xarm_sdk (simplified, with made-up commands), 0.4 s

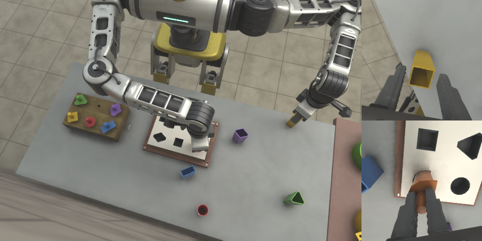R 393 137 107, 1 0 -100, -95 -32 -1, 13. L 212 454 90, 0 0 -100, 83 -56 0, 43. Base. Camera 635 169 895, -35 -12 -93, -25 97 -3
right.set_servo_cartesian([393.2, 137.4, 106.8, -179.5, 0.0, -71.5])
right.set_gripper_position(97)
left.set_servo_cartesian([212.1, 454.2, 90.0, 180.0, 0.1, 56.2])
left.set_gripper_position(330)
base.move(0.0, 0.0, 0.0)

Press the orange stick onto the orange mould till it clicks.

right.set_servo_cartesian([392.6, 137.1, 93.7, -179.8, -0.2, -71.4])
right.set_gripper_position(57)
left.set_servo_cartesian([212.5, 454.4, 76.6, 180.0, 0.1, 56.1])
base.move(-0.3, 0.0, 0.0)
